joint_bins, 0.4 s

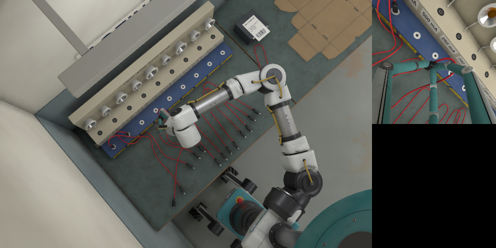R joints 110 37 -93 107 -115 83 -29, 653 -83 125, 56 -6 -83, 14 -98 17, 4, tips 0 -17 197, 1 3 199, -5 1 200. Torso joints 231. Base. Camera 381 68 1525, 12 -13 -98, -76 -64 0

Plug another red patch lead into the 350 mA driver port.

112 157 137 141 119 75 67 75 128 120 133 137 133 138 120 133 138 128 128 128 128
